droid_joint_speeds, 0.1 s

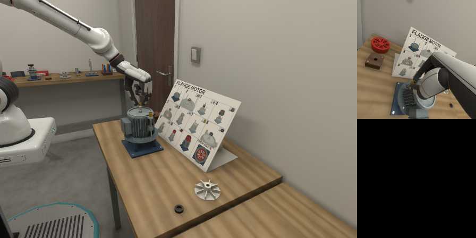R joints 0 -4 125 -20 26 13, 585 6 195, 2 0 -100, 99 -14 2, 4, tips 24 48 176, 22 84 178, 9 63 99, -14 58 89, -30 57 80. Torso joints 504. Base. Camera 459 -889 512, 30 86 -41, 95 -32 3

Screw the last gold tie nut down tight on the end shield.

[0.00, 0.00, 0.00, 0.00, 0.00, 0.00, 0.94, -0.065, 0.004, 0.006, 0.045, -0.010, 0.000, 0.000, 0.000, 0.000, 0.000, 0.000, 0.000, 0.000, 0.000, 0.000, 0.000, 0.000, 0.000, 0.00]
